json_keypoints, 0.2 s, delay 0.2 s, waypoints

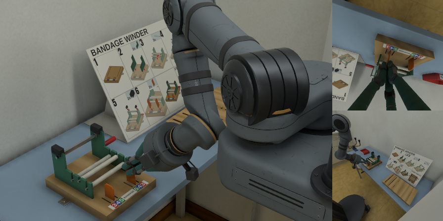R 466 55 74, 73 0 -69, -59 50 -63, 6. Base. Camera -183 723 766, 54 -68 -49, -78 -62 0
{"arm": {"points": [379.3, 54.8, 156.6, 474.2, 48.2, 82.4, 458.6, 61.4, 65.8]}, "base": [0.0, 0.0, 0.000]}

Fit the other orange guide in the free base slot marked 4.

{"arm": {"points": [380.8, 55.1, 151.9, 474.4, 49.8, 76.3, 462.3, 60.0, 63.3]}, "base": [-0.4, 0.0, 0.000]}
